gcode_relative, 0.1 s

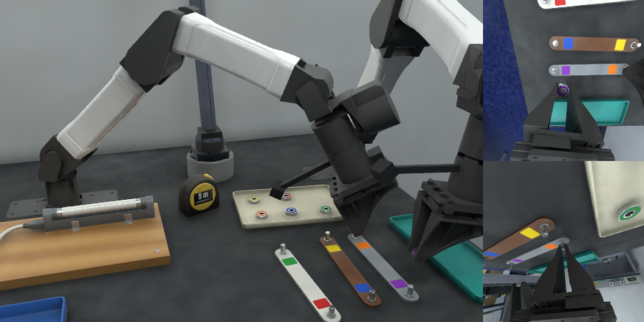R 327 176 21, 18 47 -86, -93 37 1, 7. L 463 194 63, -1 -15 -99, -98 21 -2, 21. Camera 944 -189 434, -89 24 -39, 27 96 0

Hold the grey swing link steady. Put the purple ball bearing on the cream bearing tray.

T1 G91 G1 X0.0 Y0.0 Z0.0 A0.0 B0.0 C0.0 S0.0
T2 G91 G1 X-13.9 Y19.5 Z4.2 A0.0 B0.2 C0.1 S11.0
